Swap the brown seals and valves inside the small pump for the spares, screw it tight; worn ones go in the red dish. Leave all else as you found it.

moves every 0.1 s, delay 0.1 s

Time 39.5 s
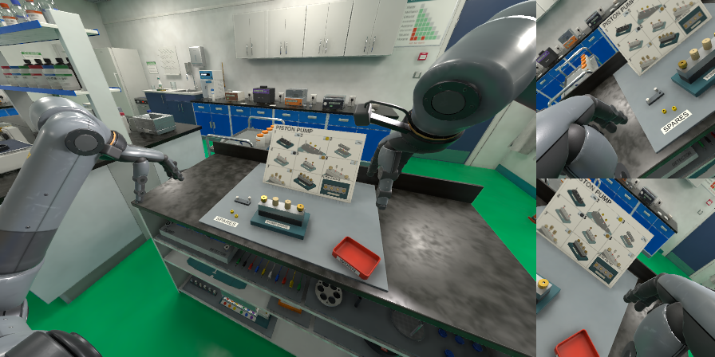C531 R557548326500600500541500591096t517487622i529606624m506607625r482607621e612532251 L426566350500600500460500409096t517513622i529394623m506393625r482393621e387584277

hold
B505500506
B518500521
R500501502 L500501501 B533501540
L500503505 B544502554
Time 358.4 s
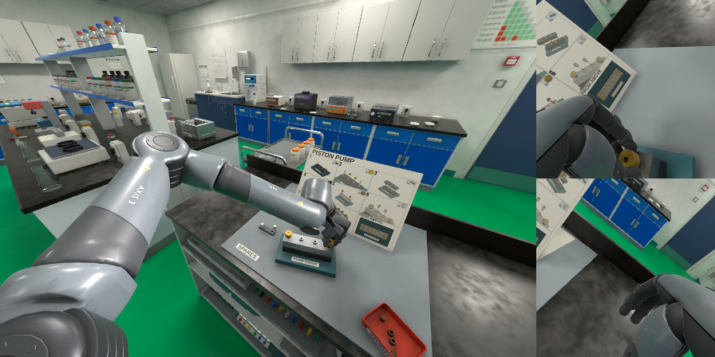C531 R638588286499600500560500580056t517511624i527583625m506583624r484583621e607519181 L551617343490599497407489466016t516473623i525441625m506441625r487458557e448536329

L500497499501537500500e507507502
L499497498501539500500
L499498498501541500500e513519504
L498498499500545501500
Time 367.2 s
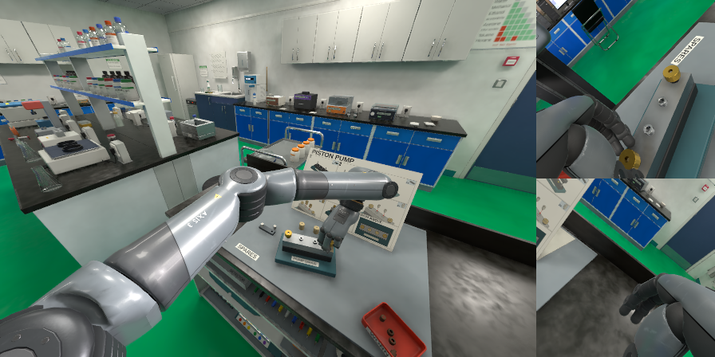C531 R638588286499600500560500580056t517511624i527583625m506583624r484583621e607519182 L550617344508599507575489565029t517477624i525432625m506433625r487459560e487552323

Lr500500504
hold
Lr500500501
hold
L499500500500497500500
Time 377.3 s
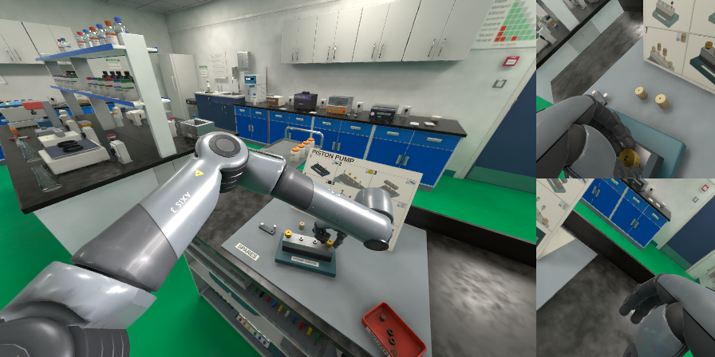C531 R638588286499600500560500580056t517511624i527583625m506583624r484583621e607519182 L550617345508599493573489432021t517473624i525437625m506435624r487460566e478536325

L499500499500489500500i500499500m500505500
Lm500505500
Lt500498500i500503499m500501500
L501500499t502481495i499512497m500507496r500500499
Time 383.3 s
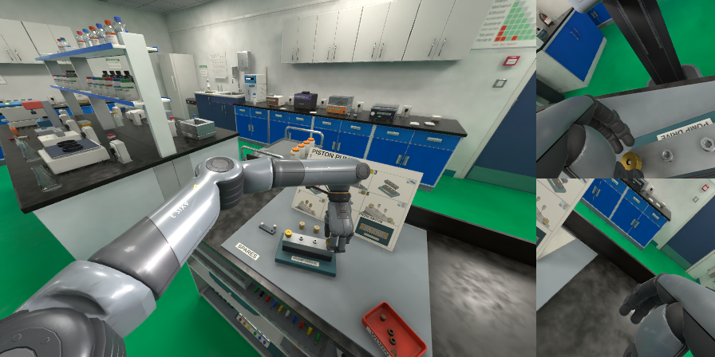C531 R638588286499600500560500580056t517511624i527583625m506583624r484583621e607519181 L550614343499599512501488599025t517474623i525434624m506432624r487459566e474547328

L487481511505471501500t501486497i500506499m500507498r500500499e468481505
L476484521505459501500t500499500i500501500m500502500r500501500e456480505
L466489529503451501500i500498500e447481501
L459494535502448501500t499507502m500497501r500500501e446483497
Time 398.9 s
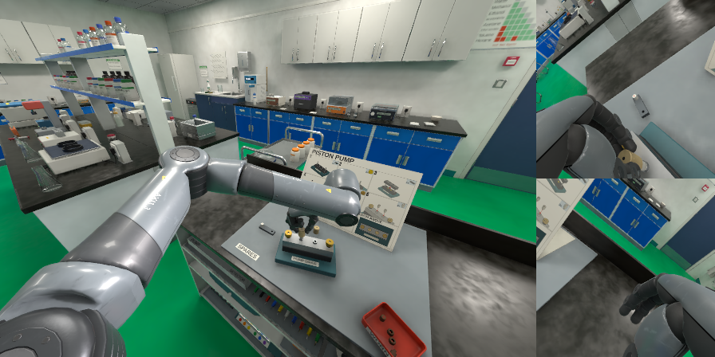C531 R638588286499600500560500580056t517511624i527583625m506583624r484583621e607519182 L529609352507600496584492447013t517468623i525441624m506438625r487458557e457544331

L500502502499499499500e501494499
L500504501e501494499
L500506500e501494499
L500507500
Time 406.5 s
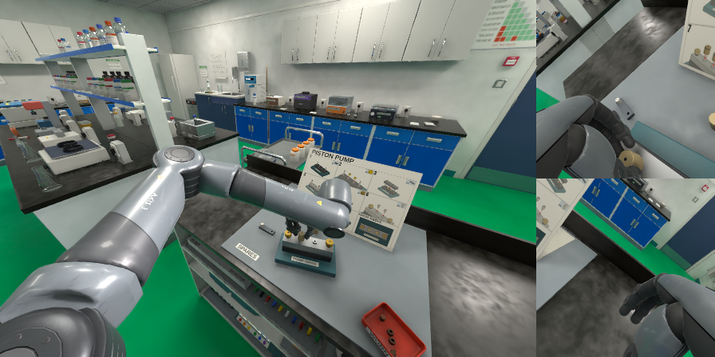C531 R638588286499600500560500580056t517511624i527583625m506583624r484583621e607519182 L529615352508600494576490435020t517472624i525435624m506436624r487460567e454543331

Li500503500m500505500
Li500503501m500499500
Li500503501m500499500
Li500504500
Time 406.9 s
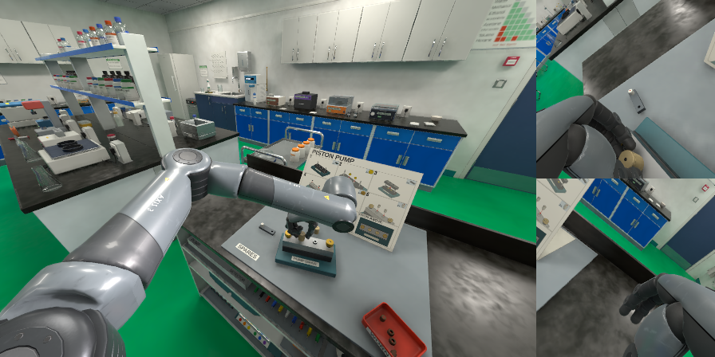C531 R638588286499600500560500580056t517511624i527583625m506583624r484583621e607519182 L529615352508600495585491448019t517474624i525438625m506439625r487460567e458545331

L500500500500509500500i499506500
L500499501500523500500t501495499i500503499m500502499
L501498501501538500500t501488498i500506498m500505498r500499498e479490499
L502498499501549499500t501483496i499508496m500507497r500500497
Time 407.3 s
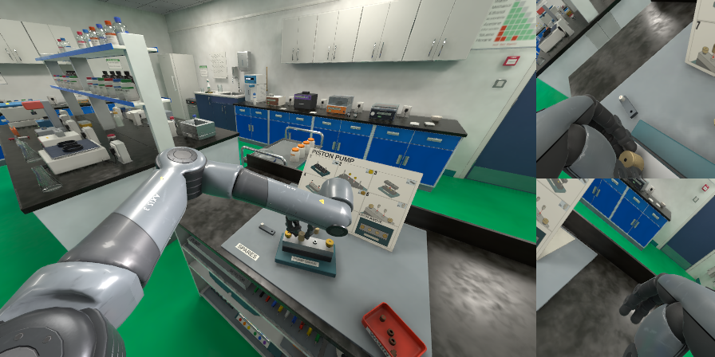C531 R638588286499600500560500580056t517511624i527583625m506583624r484583621e607519182 L529615352506600493570491429017t517473623i525441625m506439624r487460566e455544331

L501499499500554499500t500487497i499507498r500500497
L501499499500556500500t500487496i499508497m500507497r500500497e460494494
L501498498501557500500t500485496m500508497r500500497
L501498498501556499500t500484495i499509497r500500497e461493489
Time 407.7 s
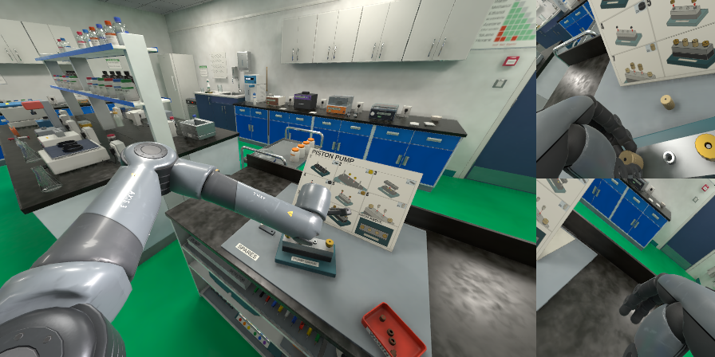C531 R638588286499600500560500580056t517511624i527583625m506583624r484583621e607519182 L530615351499600491496491401013t518470623i525441625m506440624r487460562e441541329

L501498498500556499500r500500497
L501497498500555499500
L501497498500550498500m500509496r500499497e486489492
L501496499501545498500
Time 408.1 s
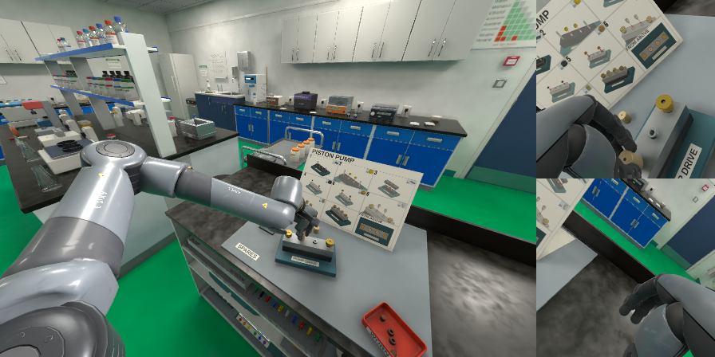C531 R638588286499600500560500580056t517511624i527583625m506583624r484583621e607519181 L530614350493600494424490435013t517470623i525442625m506439624r487459559e428539325

L501496499501540499500
L501496500501538499500r500499499
L501497501500537499500
L501497500500538500500e505523507
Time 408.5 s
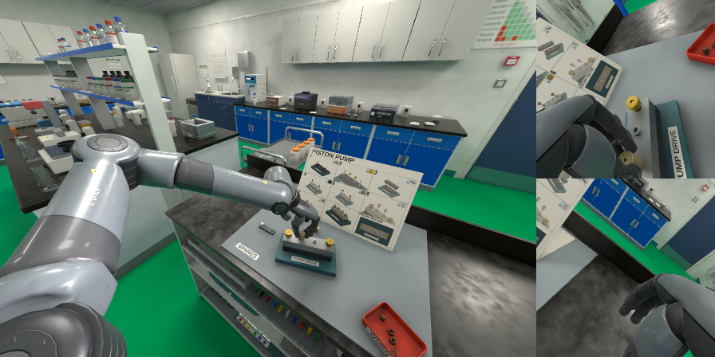C531 R638588286499600500560500580056t517511624i527583625m506583624r484583621e607519182 L530615350491600499401491491013t517471623i524442625m506440624r487458557e427535324

L499497500501543500500e510534510
L499498501501550500500
L499498501500555501500
L498499501500557501500
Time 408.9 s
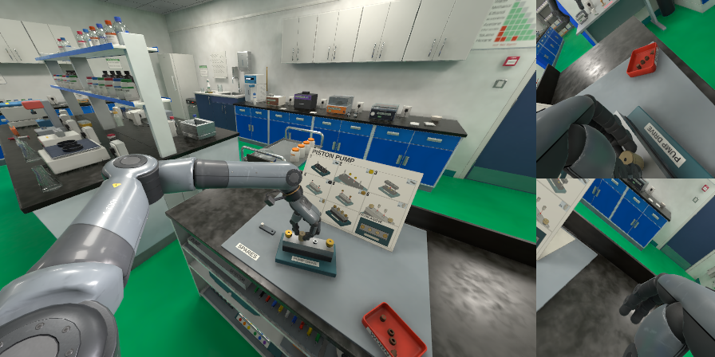C531 R638588286499600500560500580056t517511624i527583625m506583624r484583621e608519182 L529615350493600505418492556013t517471623i524442625m506440624r487458557e432547328

L498499501500556500500e542510507
L497499501501557500500
L498500502501557500500e544499502
L498500502501557501500
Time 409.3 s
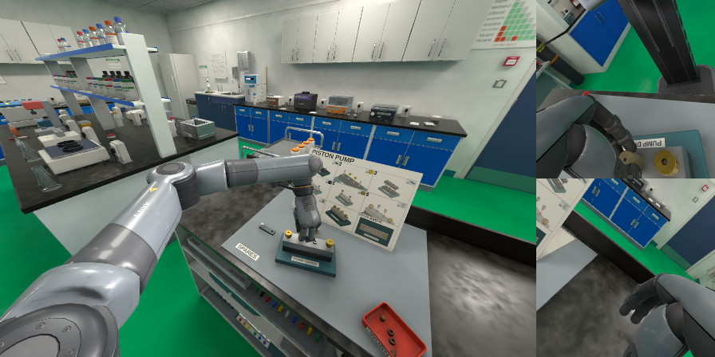C531 R638588286499600500560500580056t517511624i527583625m506583624r484583621e607519182 L528615350501600508488492599013t517470623i524442625m506440624r487458557e449553331

L499500502502557501500e535499499
L500500502502557501500t499485495i500507497r500499500e529490497
L500500502501550501500t500493498i500504499m500504498
L500500501501540501500t500501500i500501500m500500501r500501500e513485497
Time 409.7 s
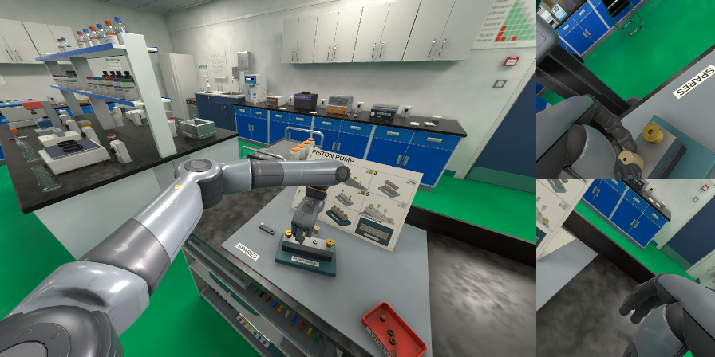C531 R638588286499600500560500580056t517511624i527583625m506583624r484583621e607519182 L528615351507600506566491575013t517470623i525442625m506440624r486457557e464550330

L501500501501524501500i500499500m500499500r500501500
L500500500501510501500t500501500i500499500m500498500e505492499
L500500500t500502500i500499500
Lt500503500i500497500m500497500
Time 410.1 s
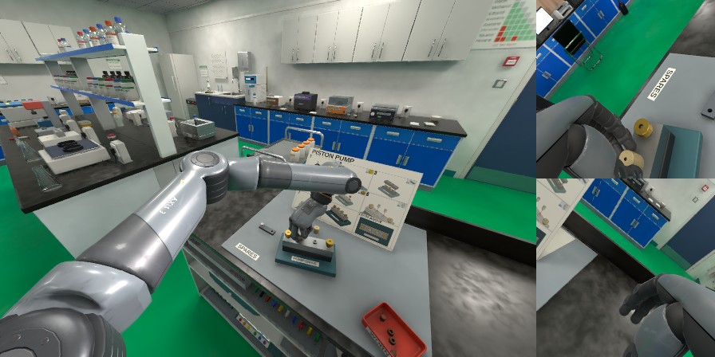C531 R638588286499600500560500580056t517511624i527583625m506583624r484583621e607519182 L528615352508600504585491552017t518472623i525440625m506438625r487458557e467546330

Lt499505500i501491499m500495500r500501504
L499500500500498500500t499502500i501491499r500502506
L499500500500486500500t499500500i500495500m500497500r500502506
L499499500500471500500r500500506
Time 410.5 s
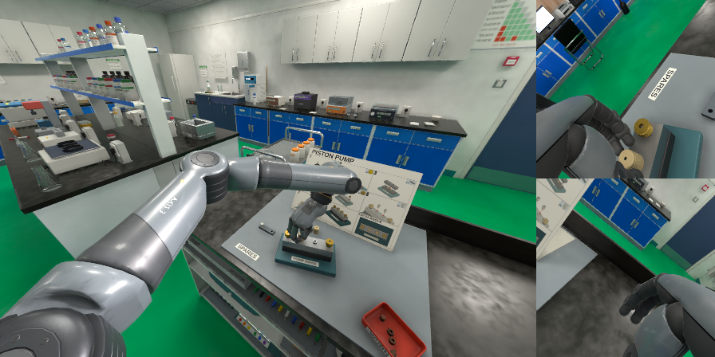C531 R638588286499600500560500580056t517511624i527583625m506583624r484583621e607519182 L528615351508600504583491555028t517476623i526431624m506433625r487460561e467546330

L500498499500457500500t500499500i500501500r500500504e491500502
L500497499499448500500
L500496499499445500500i500501500r500500501e475498503
L501496499499444500500e467494501
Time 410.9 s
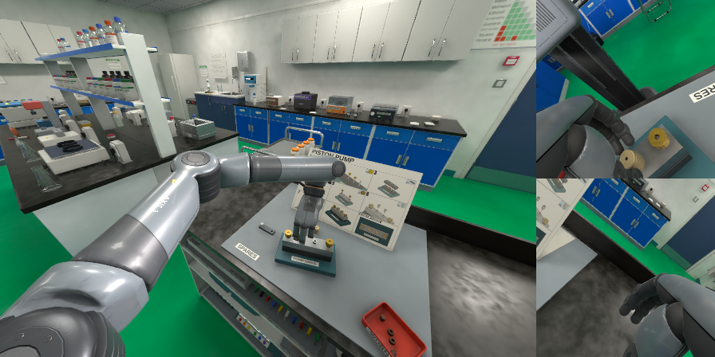C531 R638588286499600500560500580056t517511624i527583625m506583624r484583621e607519182 L528614351504600508540491591027t517475623i525431625m506432625r487460566e462546330

L501497499499444500500e464491500
L502498499499444499500
L502499500499444499500e459487494
L502499500499444499500
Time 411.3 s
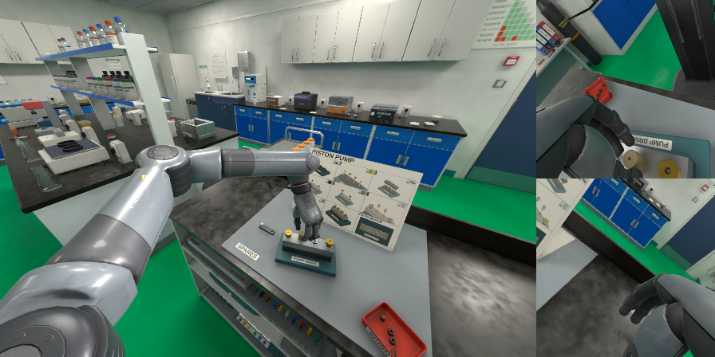C531 R638588286499600500560500580056t517511624i527583625m506583624r484583621e607519182 L529613350495600508448491585027t517475623i525432625m506432625r487460566e447543330

L503498500500445499500e467478489
L503498499500449499500
L502499499499456499500e485473488
L502499499500463498500
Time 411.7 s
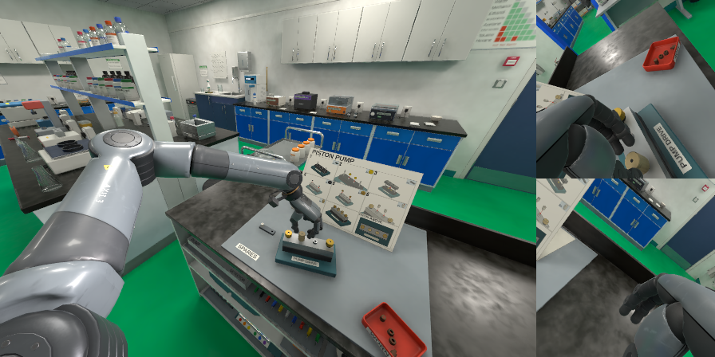C531 R638588286499600500560500580056t517511624i527583625m506583624r484583621e607519182 L530613350491600501403491522027t517475623i525432625m506432625r487460566e434534326

L502499500500468499500e502469489
L501499499499469500500
L500500499499469500500e500491496
L500501499499469500500e488513502
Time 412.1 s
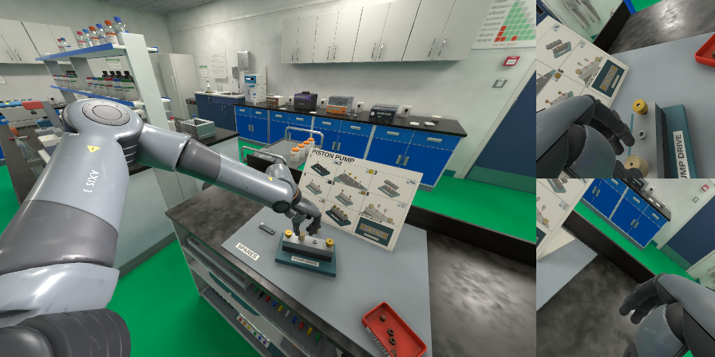C531 R638588286499600500560500580056t517511624i527583625m506583624r484583621e607519182 L530613350491600497404491473027t517475623i525432625m506432625r487460566e434521322

L498502501500469500500e487526506
L497502503500461500500e492526507
L498501502499451500500
L500500501499445500500
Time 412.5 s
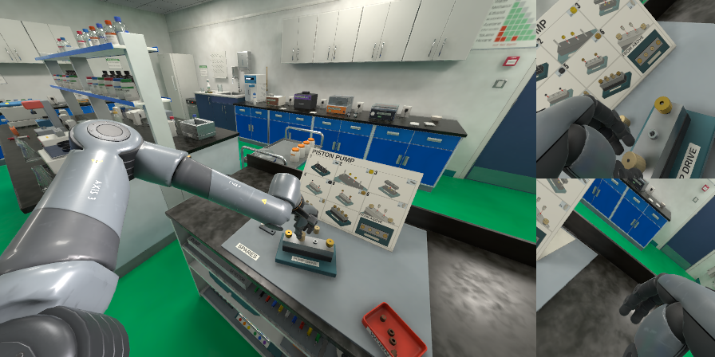C531 R638588286499600500560500580056t517511624i527583625m506583624r484583621e608519181 L530613350494600493433491427027t517475623i525432625m506432625r487460566e430529323

L500500501500443500500e532501509
L499502502500443501500
L498503502499444501500i500501500m500501500
L498504501499444501500t500496500i500505500m500505500e542505506
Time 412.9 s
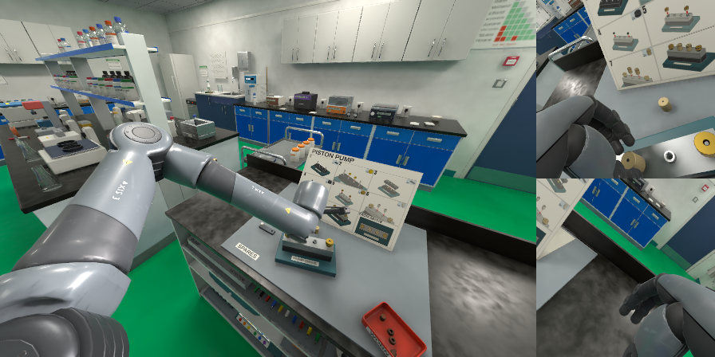C531 R638588286499600500560500580056t517511624i527583625m506583624r484583621e607519182 L529613351502600491511491401027t517475623i525432625m506432625r487460566e442531327

L498503500499444501500m500505500e541504503
L499502499499451501500t500499500i499505500m500505500
L500502499499463501500t500501500i499505500m500505500
L500501499499477501500i499506500m500505500
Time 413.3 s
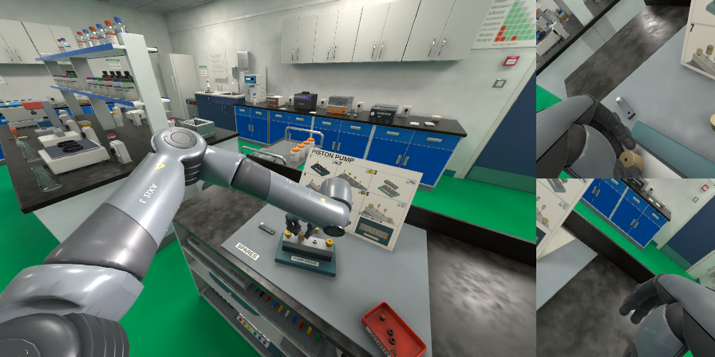C531 R638588286499600500560500580056t517511624i527583625m506583624r484583621e607519182 L529614352508600494577491437019t516473623i525437625m506438625r487460566e457534329

Li499506500m500501500
Lt501498500i500502499m500502499
L500500499500500500500t501491498i500504498m500505498r500500499
Lt502484496i499507497m500508497r500500497
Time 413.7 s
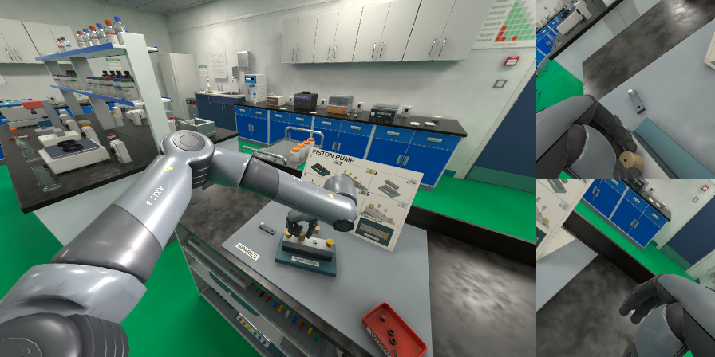C531 R638588286499600500560500580056t517511624i527583625m506583624r484583621e607519182 L529615352508600495585491448017t517474624i525441625m506439625r487460566e461536329

L500499499500501500500
L500499499500511500500t501489497r500500497
L501499500500525500500t501489497r500500497e487492499
L501499500501538499500t501487496i499508497m500507496r500500497
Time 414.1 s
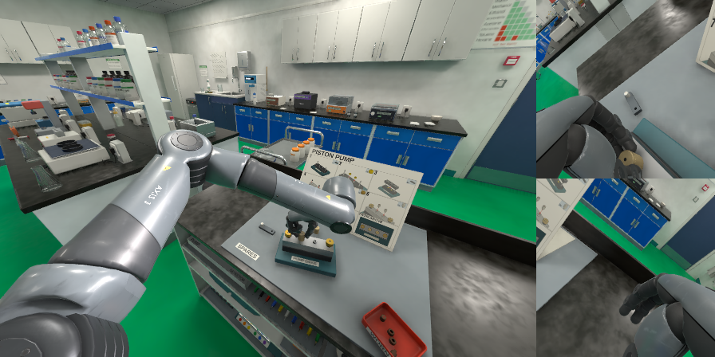C531 R638588286499600500560500580056t517511624i527583625m506583624r484583621e607519181 L529615352507600494578491438014t517471623i525441625m506441625r487460563e460535329

L502499500501550499500t500486496r500500497
L502498499501555500500t500484496i499509497m500508496r500500497e462494497
L502498499501556500500t501484495m500509496
L502498498500556499500r500499498e461496492
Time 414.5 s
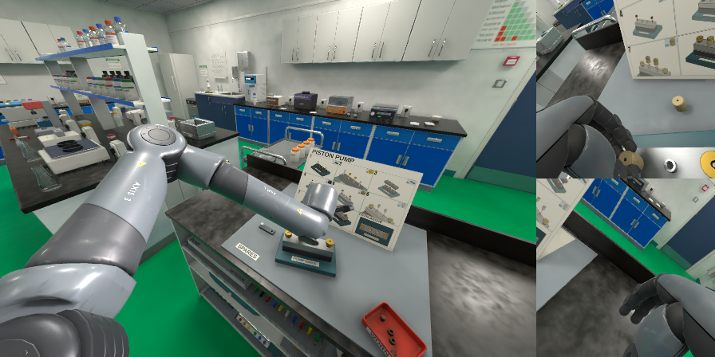C531 R638588286499600500560500580056t517511624i527583625m506583624r484583621e607519182 L530615351501600491514491401014t517471623i525441625m506440624r487460559e448533328

L502497498500555499500
L502497498501555499500r500499499
L502497498501554499500e478496492
L502496498501549499500r500499499e490488493
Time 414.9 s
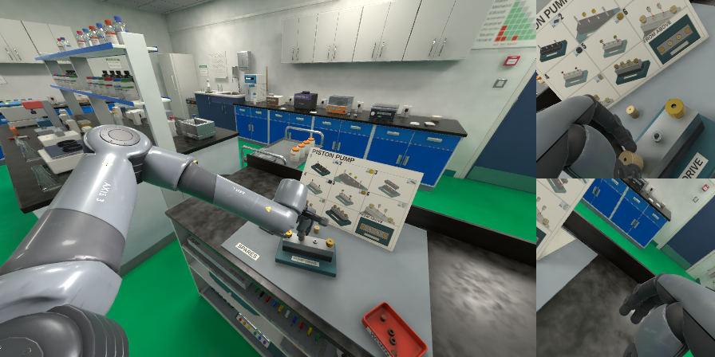C531 R638588286499600500560500580056t517511624i527583625m506583624r484583621e607519181 L530615350494600493436491424014t517471623i525442625m506440624r487459557e432532325

L502496499501539499500e499485495
L502496499501534499500
L502496499501533499500
L501496500501533500500
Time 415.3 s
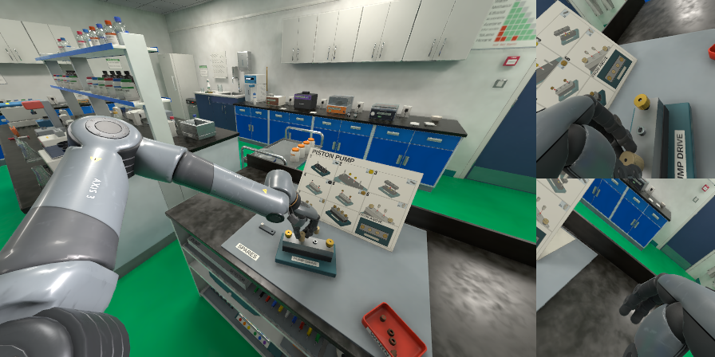C531 R638588286499600500560500580056t517511624i527583625m506583624r484583621e607519182 L530615350492600498404491473014t517472623i524442625m506441624r486458556e430528323

L501496500500534500500e506511506
L501497500500535500500e508517508
L500497500501540501500t499483495m500506497r500499500
L499498500501547501500
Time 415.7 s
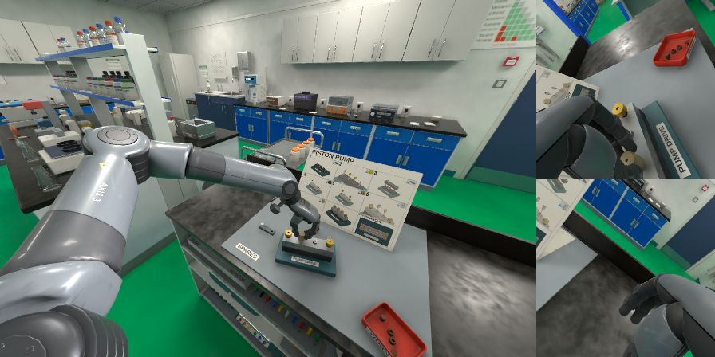C531 R638588286499600500560500580056t517511624i527583625m506583624r484583621e607519182 L530615350492600502404492525013t518472623i524442625m506442624r486458556e433532325

L498498501500552501500e527523511
L498498501500556501500
L498499501500557501500e542515508
L498500501500557501500
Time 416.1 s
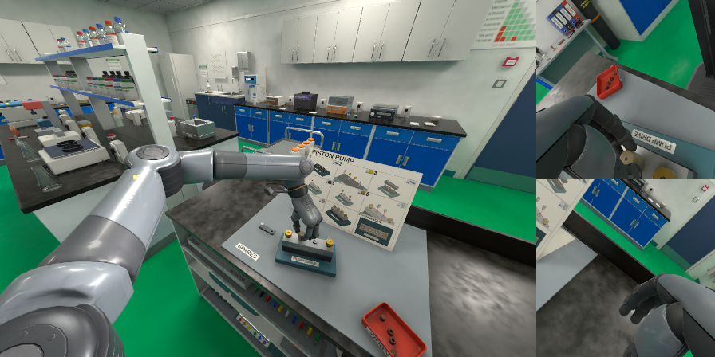C531 R638588286500600500560500580056t517511624i527583625m506583624r484583621e607519182 L529615350496600508441491581013t518470623i525441625m506441624r486457556e443543330

L498500501501557501500t499485496i499511496m500508497e540508501
L498500502501557501500
L498500502501557501500e533503498
L499501502501557501500t500487496i499510496
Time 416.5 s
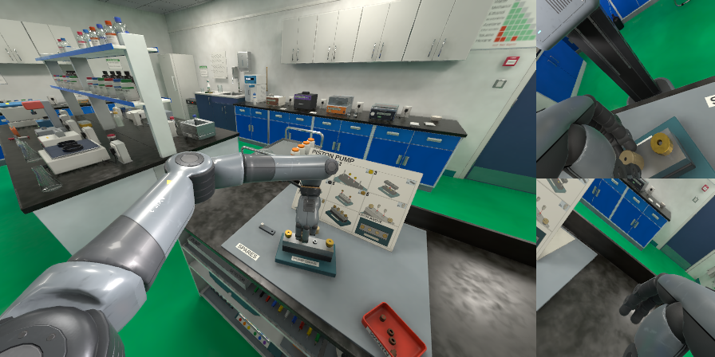C531 R638588286499600500560500580056t517511624i527583625m506583624r484583621e607519182 L528615351505600508532491594013t517470623i525441625m506440625r486457556e459547331

L500501502501549501500t500494498i500504498m500504498e517498497
L500501501501538501500t501500500i500499500m500499500
L500501501502523502500t500501500i500499500
L500501500501510502500t500502500i500499500m500498500
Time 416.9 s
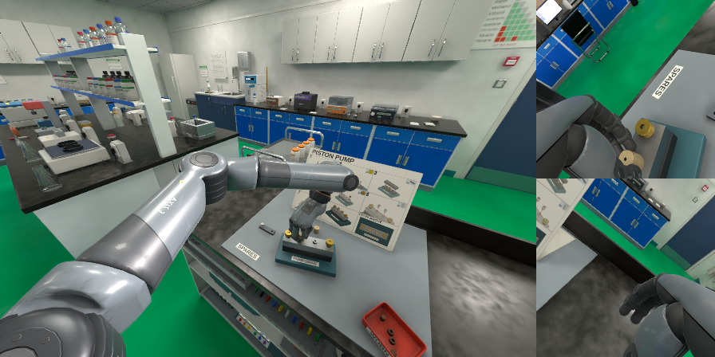C531 R638588286499600500560500580056t517511624i527583625m506583624r484583621e607519182 L529615352509600504583491555016t517472623i525439625m506439625r486457556e467546330

Lt500502500i500498500m500498500
Lt500504500i500496500m500496500
L499500501i501492500m500494500r500502504
Lt500501500i501494500r500503506
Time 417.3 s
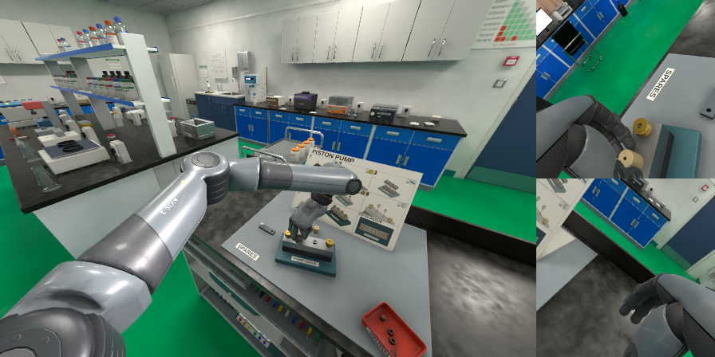C531 R638588286499600500560500580056t517511624i527583625m506583624r484583621e607519182 L528615351508600504585491551023t517475623i525436625m506436625r486457557e467546330

L500500499500495500500i500497500r500502507
L500500499500482500500r500501506
L499499499500468500500e494500501
L499498499500455500500r500500502
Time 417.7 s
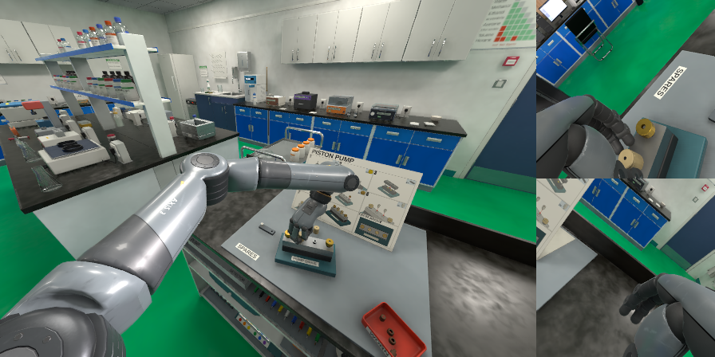C531 R638588286499600500560500580056t517511624i527583625m506583624r484583621e607519182 L528615351507600506574491566027t517475623i525431625m506432625r487460565e467547330

L500496499499448500500r500500501e480499502
L501496499499445499500e472496502
L501496499499444499500e466494502
L501497499499443500500e461491499
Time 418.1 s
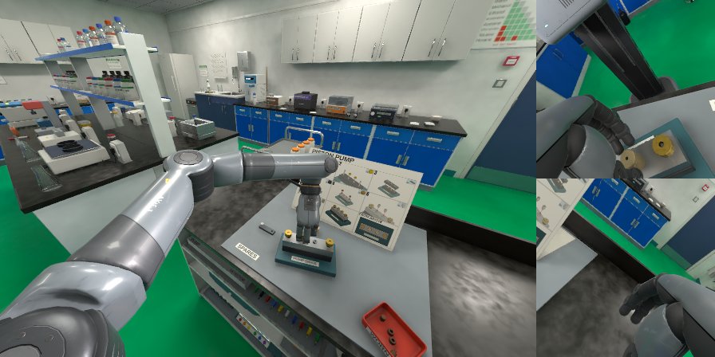C531 R638588286499600500560500580056t517511624i527583625m506583624r484583621e607519182 L528614351501600509505491599027t517475623i525431625m506432625r487460566e459546331

L502498499499443500500
L502499499499444499500e458486493
L502499500499445499500
L503498500500447499500e470478489
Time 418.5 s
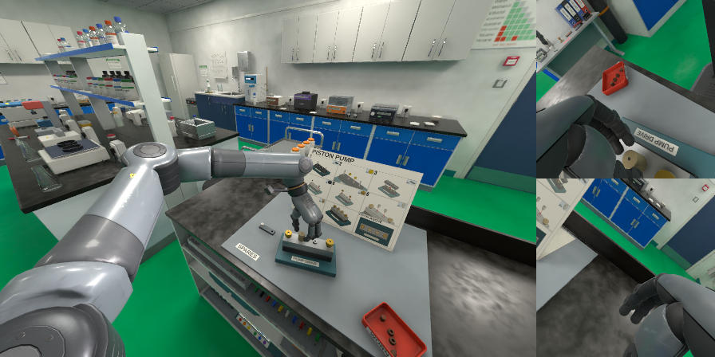C531 R638588286499600500560500580056t517511624i527583625m506583624r484583621e607519182 L529613350493600506428491569027t517475623i525431625m506432625r487460566e442541329

L503498500500450499500
L502499499500458498500
L502499499500464498500e496470489
L502499499500468499500
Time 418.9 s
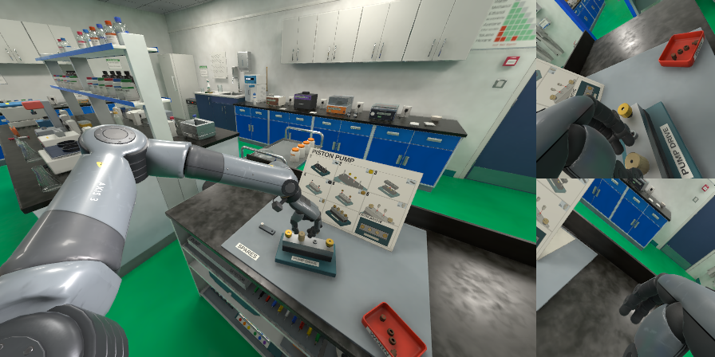C531 R638588286499600500560500580056t517511624i527583625m506583624r484583621e607519182 L530613350491600500401491506027t517475623i525431625m506432625r487460566e432532325

L501499499500469500500
L500501499499469500500e496499498
L499501499499468500500e488518503
L498502501499466500500e487528506
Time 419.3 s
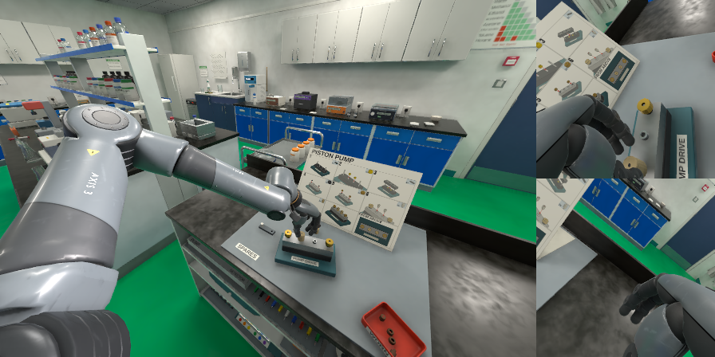C531 R638588286499600500560500580056t517511624i527583625m506583624r484583621e607519182 L530613350492600496409491460027t517475623i525431625m506432625r487460566e432523322

L498501502499457500500
L498501503500448500500
L500500502500445500500
L500501501500444500500
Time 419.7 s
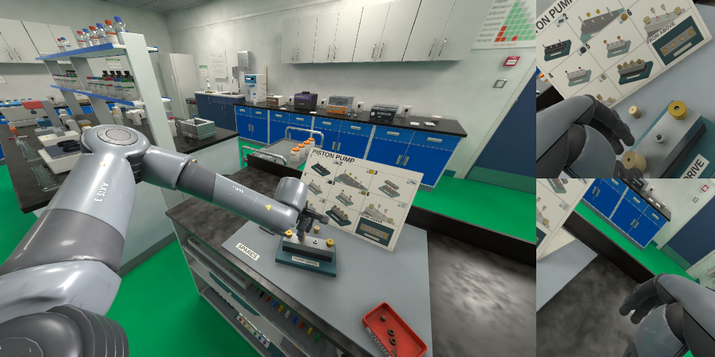C531 R638588286499600500560500580056t517511624i527583625m506583624r484583621e607519182 L530613351496600492455491411027t517475623i525431625m506432625r487460566e432532325

L498503501499443501500e539502509
L498504501499444501500t500498500i500503500m500503500
L498503501499443501500t500496500i499505500m500505500
L499504500499445501500t500496500i499506500m500505500e539507503
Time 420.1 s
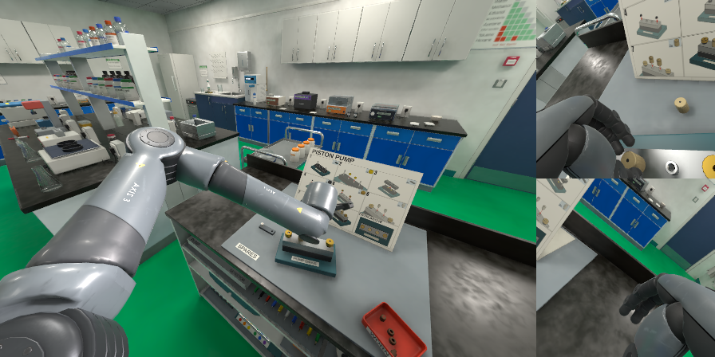C531 R638588286499600500560500580056t517511624i527583625m506583624r484583621e607519182 L529614352504600492537491408025t517474623i525433625m506433625r487460566e447534328

L499502499499455501500t500501500i499506500m500506500
L499500499499466501500i499506500m500505500
L499501499499482501500i499506500m500506500
L500501499500494500500i499506499m500500499
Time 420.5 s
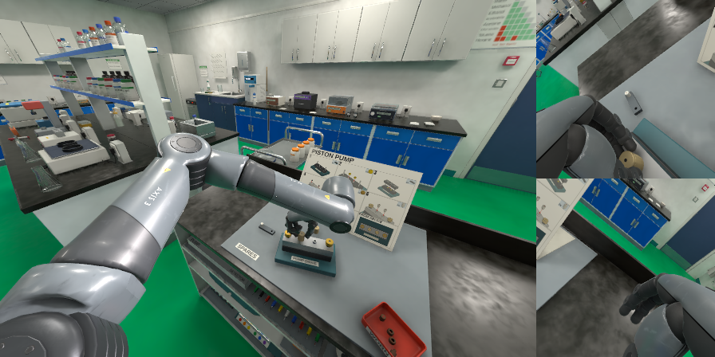C531 R638588286499600500560500580056t517511624i527583625m506583624r484583621e607519182 L529615352508600495584491446018t517474623i525440625m506439625r487460566e459537329

Lt501491498i500505498m500505497
Lt503473492i499512495m500512494r500500498
L501500499499503500500t505460482i498520490m500519490r500500497
L500500499500513500500t505458479i498523489m500521489r500500497
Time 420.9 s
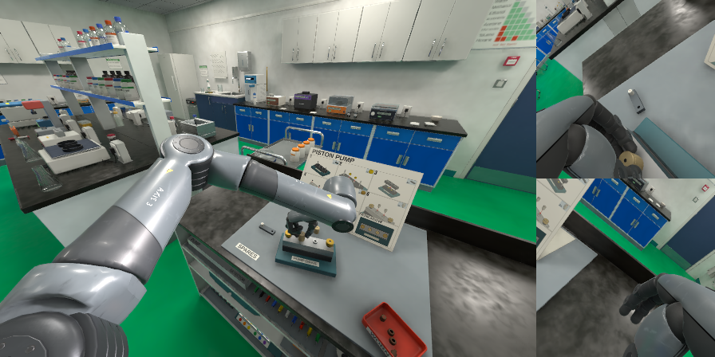C531 R638588286499600500560500580056t517511624i527583625m506583624r484583621e607519182 L529615352508600495585491448013t517471623i524443625m506441624r487460565e460537329

L500501499500526500500m500522488r500500497
L501501499500539500500i498522489r500500497e478492499
L501500499500548499500m500522487r500500497
L501500499500553499500r500500497
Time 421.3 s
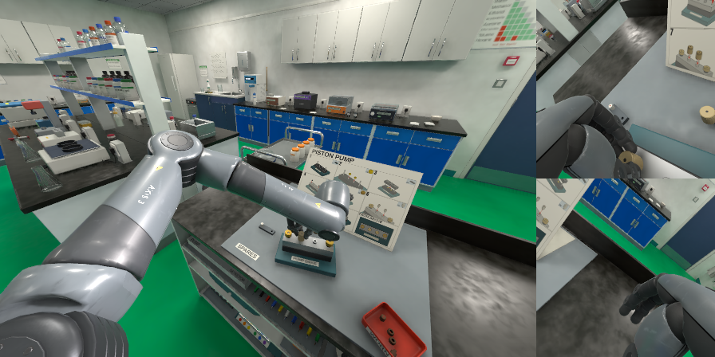C531 R638588286499600500560500580056t517511624i527583625m506583624r484583621e607519182 L529615352504600493554492416012t517470623i524443624m506440624r487460561e455536329

L501500498500555499500e460496495
L500499498500555499500m500523487r500499498
L500499498500554499500e464498491
L501499498500554499500
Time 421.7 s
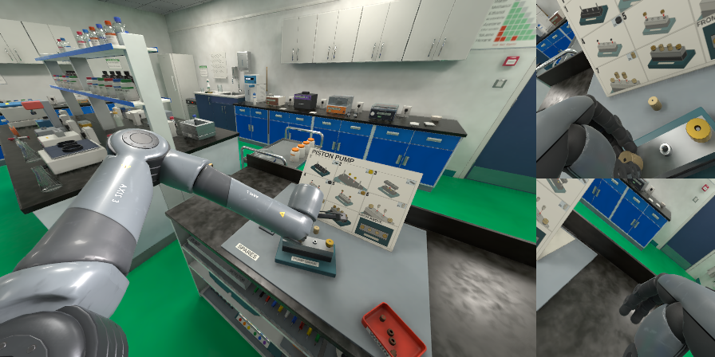C531 R638588286499600500560500580056t517511624i527583625m506583624r484583621e607519182 L530615351498600491476491403012t517470623i524443624m506440624r487459558e439534327

L501498498501553499500r500499499e476495491
L500498498501548499500
L501497499500541499500e500479493
L501496499500538499500e512471494
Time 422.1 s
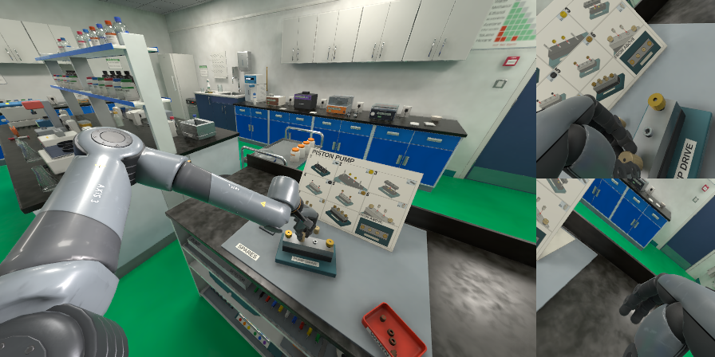C531 R638588286499600500560500580056t517511624i527583625m506583624r484583621e607519182 L530616350493600495417491445011t516470623i524444624m506440625r487458557e429533324

L501496500501534499500e511483497
L501496501501532500500e506500502
L501497502501533500500
L501497502501536500500
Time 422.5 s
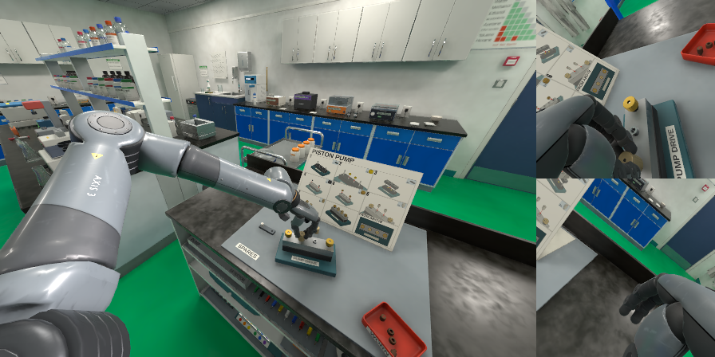C531 R638588286499600500560500580056t517511624i527583625m506583624r484583621e607519182 L529616350491600499401491494011t516470623i524444624m506441625r487458557e432526323

R500501500 L501497501501539500500
L501498502500536500500e512521509
L500498502500531500500
L500498502501528500500
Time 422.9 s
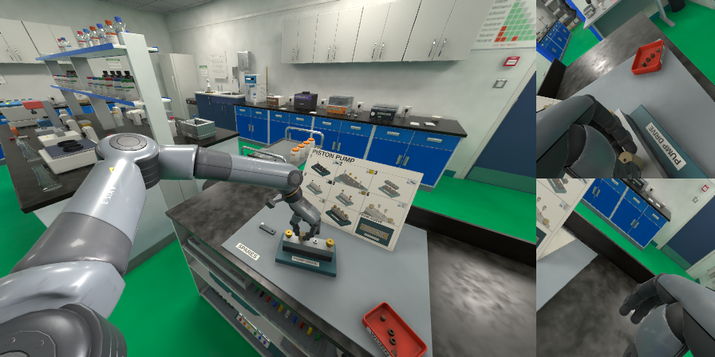C531 R638588286500600500560500580056t517511624i527583625m506583624r484583621e608519182 L529615349493600504412492546011t517470623i524444624m506441625r487458557e435536327

R501500500 L500498502501528501500
L500498502501528501500e521508506
L500499502500528500500
L500499502501527500500
